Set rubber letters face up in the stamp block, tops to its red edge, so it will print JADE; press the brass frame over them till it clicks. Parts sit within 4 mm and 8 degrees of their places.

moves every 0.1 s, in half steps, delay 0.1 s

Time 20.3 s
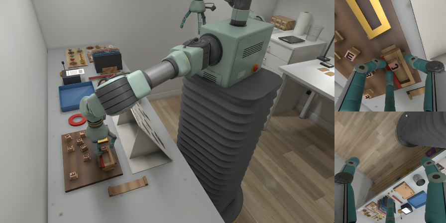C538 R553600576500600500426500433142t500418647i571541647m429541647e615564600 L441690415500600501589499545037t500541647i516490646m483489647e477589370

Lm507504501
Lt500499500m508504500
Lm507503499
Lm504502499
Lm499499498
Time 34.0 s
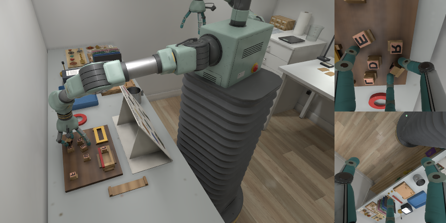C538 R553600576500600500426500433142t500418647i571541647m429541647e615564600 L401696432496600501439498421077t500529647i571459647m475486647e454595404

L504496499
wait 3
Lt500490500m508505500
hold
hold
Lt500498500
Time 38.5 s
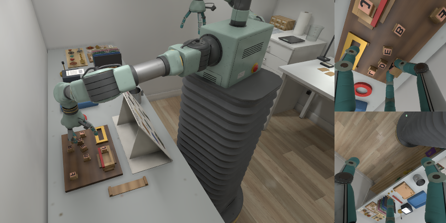C538 R553600576500600500426500433142t500418647i571541647m429541647e615564600 L415682422497600498511499401064t500519646i571459647m484490646e465589383

L540496449525376483500
L536496442535376482500
L535498435546380485500e575510425
L534498431554386491500e600520413
L534500428559394499500e621538407
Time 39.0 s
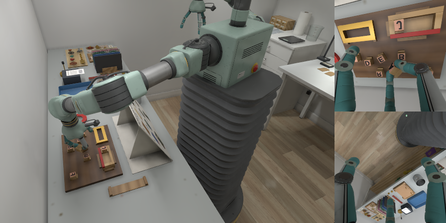C538 R553600575500600500426500433142t500418647i571541647m429541647e615564600 L422682410501597524583513446064t500519646i571459647m484490646e478591370

L537500428562404508500e642554409
L541504429559420516500e656570421
L544504429554434520500e661586438
L542504431547456522500
L541506432540472520500
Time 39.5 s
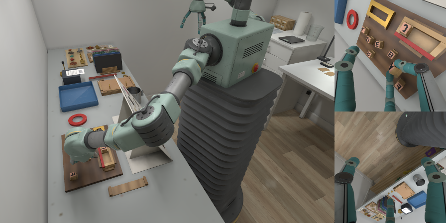C538 R553600575500600500426500433142t500418647i571541647m429541647e615564600 L430682395467577555594532511064t500519646i571459647m484490646e509605354

L536506442529488517500
L529504454521496514500
L518500472511500509500
hold
hold
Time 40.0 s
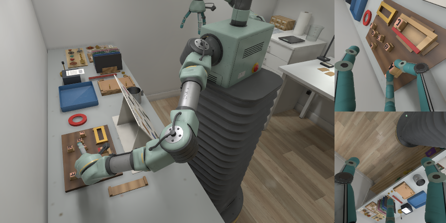C538 R553600575500600500426500433142t500418647i571541647m429541647e615564600 L434683388460567563591537518064t500519646i571459647m484490646e521615354

hold
L504502499508500503500
L504510499518498508500
L504518496528498512500
L504524496532498514500
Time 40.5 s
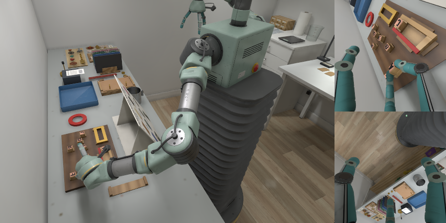C538 R553600576500600500426500433142t500418647i571541647m429541647e615564600 L434685387458560567590539522064t500519646i571459647m484490646e523620355

L503528497533500515500
L504528499532500514500
L503526500525498512500
L503522500518498508500
L503518500
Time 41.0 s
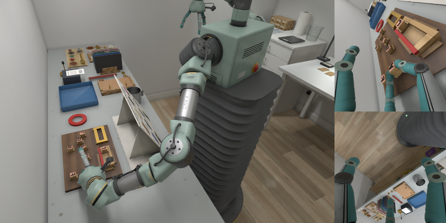C538 R553600575500600500426500433142t500418647i571541647m429541647e615564600 L434690387452541578586541531064t500519646i571459647m484490646e521633362

L501514499
L504508496
L505504493
L507502490
L507502490
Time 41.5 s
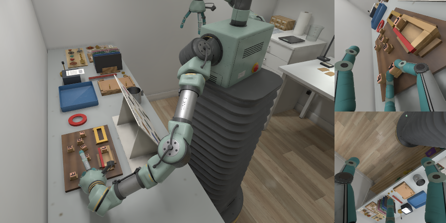C538 R553600575500600500426500433142t500418647i571541647m429541647e615564600 L434693386452539578585541532064t500519646i571459647m484490646e519635364

L507502493
hold
hold
L503498500
hold
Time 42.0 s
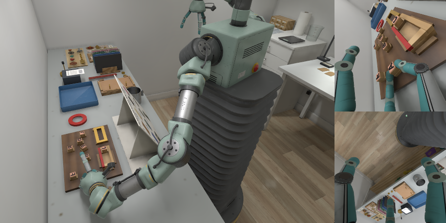C538 R553600575500600500426500433142t500418647i571541647m429541647e615564600 L435693386452539578585541532064t500519646i571459647m484489646e519635364

hold
Lt500513499i497502500m492495499
Lt500511498i483510505m493496498
Lt500510497i483510505m493496498
Lt500512501i483510504m495498501
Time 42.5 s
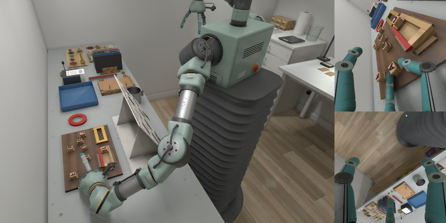C538 R553600575500600500426500433142t500418647i571541647m429541647e615564600 L435693386452540578585541532066t500530644i559466650m478486644e519635364

Lt500509502i483510502m498500502
Lt500505503i483510501m500501502
Li483510500
Li486508499m501501501
Li490506498
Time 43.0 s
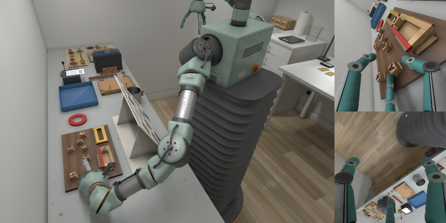C538 R553600575500600500426500433142t500418647i571541647m429541647e615564600 L435693386452540578585541532054t500538647i534480652m477486646e519635364

Li493504497
Li495503497
Li495503497
Li496503497
Li497502498
L501488499
L499476499
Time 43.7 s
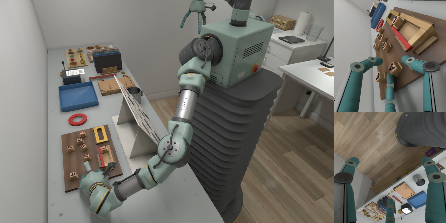C538 R553600575500600500426500433142t500418647i571541647m429541647e615564600 L435693386452540578585541532045t500538647i524487647m477487647e519635364

L497464497499500501500
L497458497494502500500e512478483
L499458499487506495500
L500460503479514492500
L500466506471526489500
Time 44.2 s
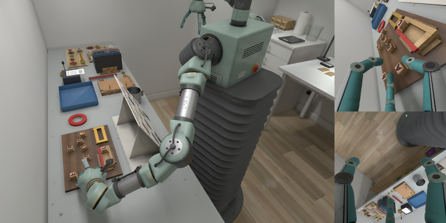C538 R553600575500600500426500433142t500418647i571541647m429541647e615564600 L434687385454544577587541528045t500538647i523487647m477487647e521629360

L498474507462540486500
L498482510454554486500
L498488513448566488500
L499492514444576492500
L501494516439586496500e389410527
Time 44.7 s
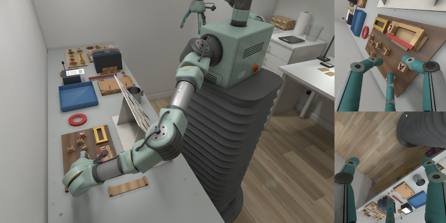C538 R553600575500600500426500433142t500418647i571541647m429541647e615564600 L434683387484569571592536486045t500538647i523487647m477487647e504610357

L504494516438594503500
L508496517437600512500
L511496515441604519500
L514498515447606528500e461448517
L514500509456608532500e484464506
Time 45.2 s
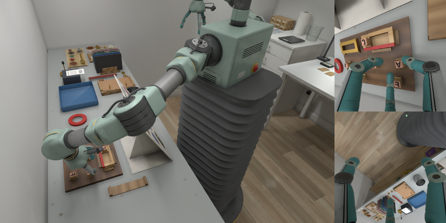C538 R553600576500600500426500433142t500418647i571541647m429541647e615564600 L436684389516593532556518419045t500538647i523487647m477487647e488594363

L514500506465608535500e500474497
L513500502473608533500e507480493
L511498500482606530500e515484489
L507498499491602522500e513486491
L506500497497596514500
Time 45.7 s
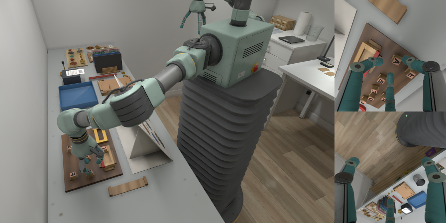C538 R553600575500600500426500433142t500418647i571541647m429541647e615564600 L438685389504600501480502402045t500538647i523487647m477487647e490589361

L504504496500588508500
L503508494500580503500
L502508496501572501500
L500510497500560500500e488498508
L501508499500548500500e490504507
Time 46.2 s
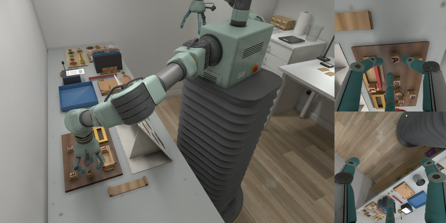C538 R553600575500600500426500433142t500418647i571541647m429541647e615564600 L438687388500600500428500431045t500538647i523487647m477487647e489587361

L501506499500534500500
L503502497500522500500
hold
hold
hold
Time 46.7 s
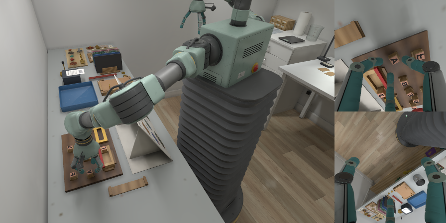C538 R553600575500600500426500433142t500418647i571541647m429541647e615564600 L438688388500600500415500447045t500538647i523487647m477487647e489588362

hold
L503510500
L501524501
L501532501
L501530501
L503520500
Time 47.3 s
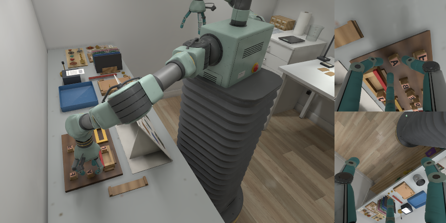C538 R553600576500600500426500433142t500418647i571541647m429541647e615564600 L437692388500600500415500447045t500538647i523487647m477487647e486589363

hold
hold
hold
Lt500490500i492505500m508505500
Lt500489500i493504501m507504501
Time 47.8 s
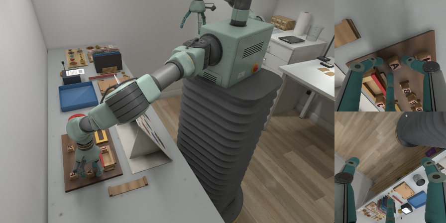C538 R553600575500600500426500433142t500418647i571541647m429541647e615564600 L438694388500600500415500447041t500535647i522488647m478487647e485589364

Li493504501m507504501
Li493504501m507504501
Li492504500m508505500
Li491505499m508505499
Li490506498m511506497
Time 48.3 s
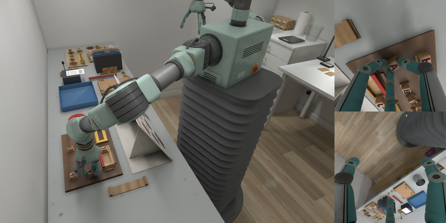C538 R553600576500600500426500433142t500418647i571541647m429541647e615564600 L438694388500600500415500447021t500528647i512493649m488493649e485589364

Lt500497499i489507496m512507495
Lt500494498m511507494
Lt500492497
Lt500489496
Lt500487496i494506496m504505497
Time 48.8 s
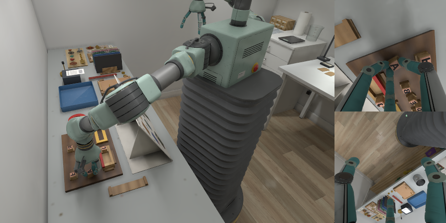C538 R553600576500600500426500433142t500418647i571541647m429541647e615564600 L438694388500600500415500447014t500528647i508494649m494495647e485589364

hold
hold
L503480500
L503460500t500498499
L503438500t500498499
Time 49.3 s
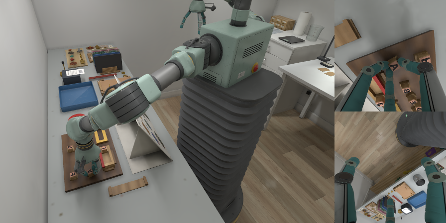C538 R553600575500600500426500433142t500418647i571541647m429541647e615564600 L437692388500600500415500447015t500528647i507494648m494495647e486588363

L504426504499500499500t500496499e523484484
L511426520497504497500t500492498e517484487
L521436543494510497500t500489497e504488496
L535460574494518497500t500486495m505504497
L545482595494524497500
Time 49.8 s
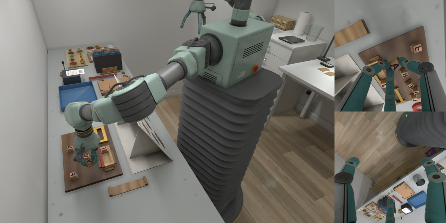C538 R553600575500600500426500433142t500418647i571541647m429541647e615564600 L440679394501600497413500451014t500529647i507495648m494495647e490585361

L547498601496524496500
L543506591496522496500
L534510566496516496500t500498500
L525514545497512497500t500497500
L515510525t500495499
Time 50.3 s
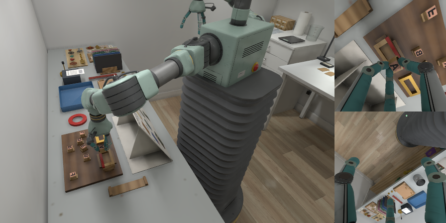C538 R553600576500600500426500433142t500418647i571541647m429541647e615564600 L448681411504600494407501464014t500530648i507495648m494496647e482585366

Lt500491498
Lt500488496
Lt500486495m505504497
hold
hold
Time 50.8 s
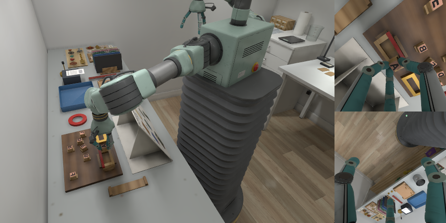C538 R553600575500600500426500433142t500418647i571541647m429541647e615564600 L448682412504600494406501465014t500528647i507494648m495495647e481585367

hold
hold
L501498499
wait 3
L501502499499498501500
L501506499
L501512499500496500500
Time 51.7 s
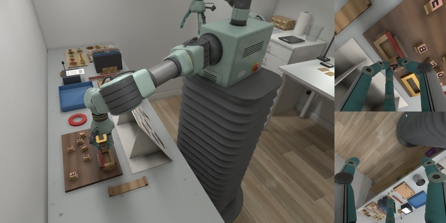C538 R553600575500600500426500433142t500418647i571541647m429541647e615564600 L448682412504600493406501465014t500527647i507494648m495494647e481585367

L503516497500498500500
L504520499
L503522500
L503520500e488512511
L501518501
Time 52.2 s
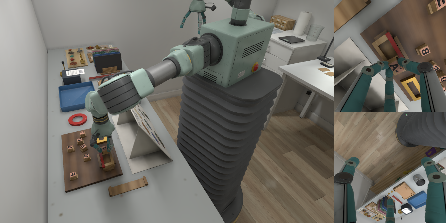C538 R553600575500600500426500433142t500418647i571541647m429541647e615564600 L448686412504600493407501464014t500527647i507494648m495494647e479586369

L501514501
L500512503
L500508503
L501506501
hold
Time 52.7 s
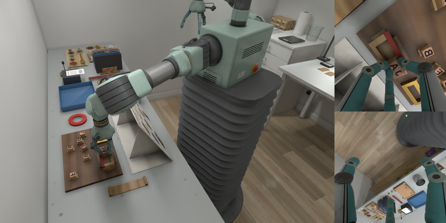C538 R553600575500600500426500433142t500418647i571541647m429541647e615564600 L448690412504600493407501464014t500527647i507494648m495494647e477588370

Lt500499500
Lt500499499
Lt500497499
Lt500495498
Lt500492497
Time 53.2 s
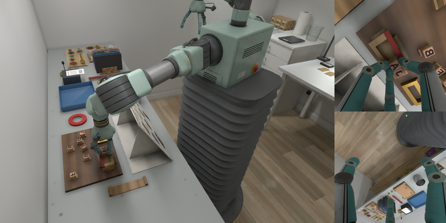C538 R553600576500600500426500433142t500418647i571541647m429541647e615564600 L448690412504600493407501464014t500529647i507495648m495495647e477588370

Lt500511498i508496500m493496500
Lt500513498i507496500
Lt500515499i507496500m493496500
Lt500506501i509495501m493496500
Lt500499502i508496502m492496500
Lt500496502i505498503m490495501
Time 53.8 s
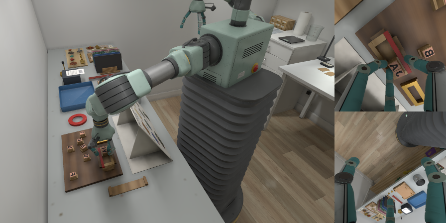C538 R553600575500600500426500433142t500418647i571541647m429541647e615564600 L448690412504600493407501464035t500543646i516490647m488491645e477588370

hold
Lt500498500i493504500m504502501
Li492504500m507504501
Li492503500
Li490504498m508503500
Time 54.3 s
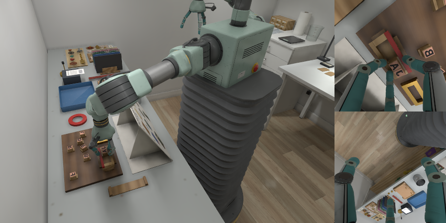C538 R553600576500600500426500433142t500418647i571541647m429541647e615564600 L448690412504600493407501464030t500539647i512492649m487491647e477588370

Li492503497m504501500
Li495502496m500499500
Li503499499m495498500
L501496501i508497500m492497500
L503478500i508497500m491497500
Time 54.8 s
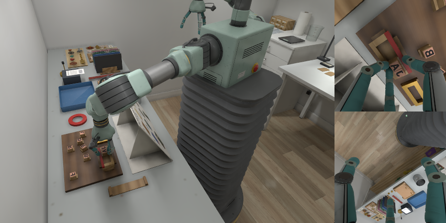C538 R553600576500600500426500433142t500418647i571541647m429541647e615564600 L448690412504600493407501464026t500539647i509493647m490492646e477588370

L500460503i506498501m489497501
L480448516501500501500t500499500i501500500m496499501
L451450535503498503500m502501501
L416466553504498502500m505502500
L393484567506496503500i500500499
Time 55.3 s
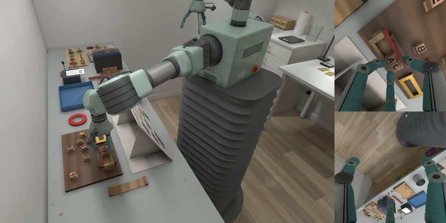C538 R553600575500600500426500433142t500418647i571541647m429541647e615564600 L443683415503600494407500463035t500538647i515491648m482489647e476587371

L381496572
L383504573506498503500
L399514564504498504500
L419526551505498506500
L445532535504498504500e459516565
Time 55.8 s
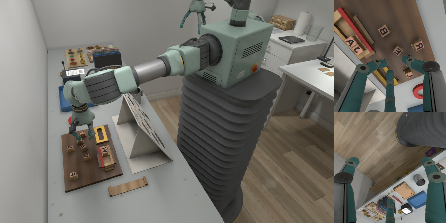C538 R553600576500600500426500433142t500418647i571541647m429541647e615564600 L420683430502600498408501461032t500538647i514491647m485491647e462591388

L465528521e471510548
L484518509
hold
L500500500501500501500
hold
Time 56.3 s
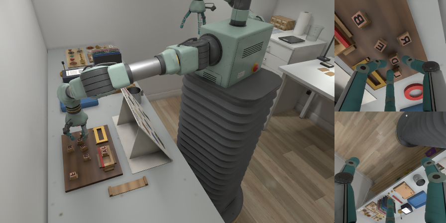C538 R553600576500600500426500433142t500418647i571541647m429541647e615564600 L413689433501600499408500461032t500538647i515491647m485491647e459592394

hold
hold
L503508500
L503522500
L504530502
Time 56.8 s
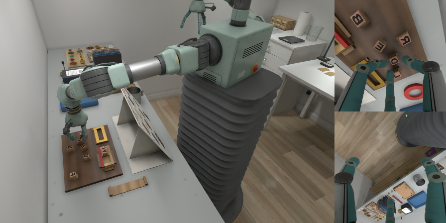C538 R553600576500600500426500433142t500418647i571541647m429541647e615564600 L413690433500600500408500461032t500538647i515491647m485491647e458593395

L504528502
L503518500
hold
hold
hold
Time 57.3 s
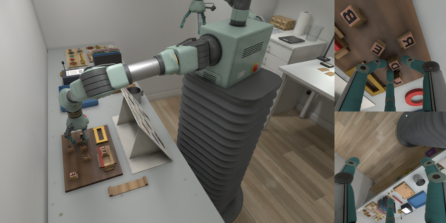C538 R553600576500600500426500433142t500418647i571541647m429541647e615564600 L413694433500600500408500461032t500538647i515491647m485491647e457594396

hold
hold
hold
L506496500
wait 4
Lt500489499i493505500m507505500
hold
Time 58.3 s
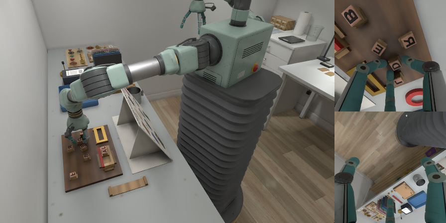C538 R553600576500600500426500433142t500418647i571541647m429541647e615564600 L413694433500600500408500461032t500537647i514491647m485491647e458594396

Lt500491500i493504500m507504500
Lt500495500i496503499m505503499
Lt500493499i495504498m506504498
L503496500t500491499i494505498m507506497
Lt500489497i493507496m507507496
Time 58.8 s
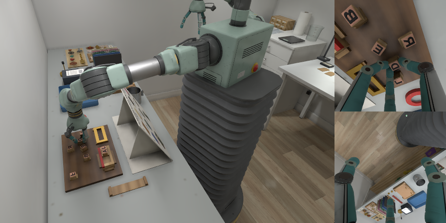C538 R553600576500600500426500433142t500418647i571541647m429541647e615564600 L413694433500600500408500461015t500528648i508495648m493494647e458594396

Lt500488496i493508495m507509495
Lt500487494i493509494m507510494
Lt500486493i493509494m506510494
hold
hold
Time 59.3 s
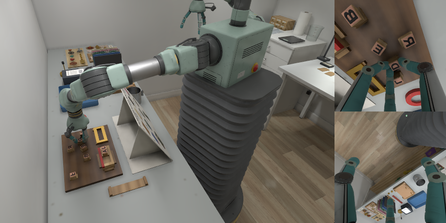C538 R553600576500600500426500433142t500418647i571541647m429541647e615564600 L413694434500600500408500461014t500528647i507495647m493495647e458594396

hold
L503476500
L503452500
L503428500
L509418495
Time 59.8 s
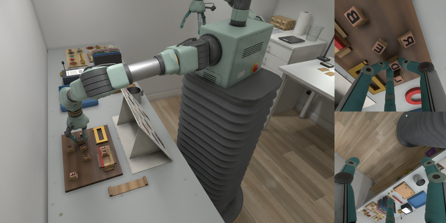C538 R553600576500600500426500433142t500418647i571541647m429541647e615564600 L413690434500600500408500461014t500528646i507495647m493495647e459592394

L532426479
L560442458
L590466438
L608484425
L618496418500498500500
